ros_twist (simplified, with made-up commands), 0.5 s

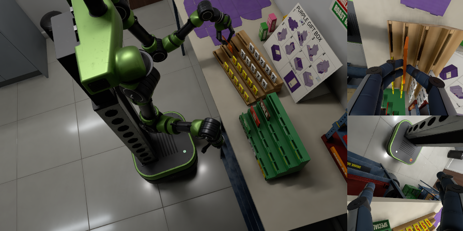R 279 -345 925, -17 46 -87, -52 71 48, 126, tips 0 -75 146, 12 74 147, -12 74 147. L 573 120 1002, 10 -27 -96, 99 9 8, 1, tips 0 8 145, 12 -10 146, -12 -9 146. Base. Camera 150 -831 2210, 1 46 -89, 94 -30 -15

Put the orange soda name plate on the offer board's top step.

right_twist: {linear: {x: 0.000, y: -0.001, z: 0.000}, angular: {x: 0.00, y: 0.00, z: 0.00}}
right_gripper: {position: 0.126}
right_thumb: {thumb_x: 0.000, thumb_y: 0.000, thumb_z: 0.000}
right_index: {index_x: 0.000, index_y: 0.000, index_z: 0.000}
right_middle: {middle_x: 0.000, middle_y: 0.000, middle_z: 0.000}
left_twist: {linear: {x: 0.006, y: -0.221, z: 0.086}, angular: {x: -0.03, y: 0.04, z: -0.07}}
left_gripper: {position: 0.000}
left_thumb: {thumb_x: 0.000, thumb_y: 0.000, thumb_z: 0.000}
left_index: {index_x: 0.000, index_y: 0.000, index_z: 0.000}
left_middle: {middle_x: 0.000, middle_y: 0.000, middle_z: 0.000}
cmd_vel: {linear: {x: 0.000, y: 0.000}, angular: {z: 0.000}}
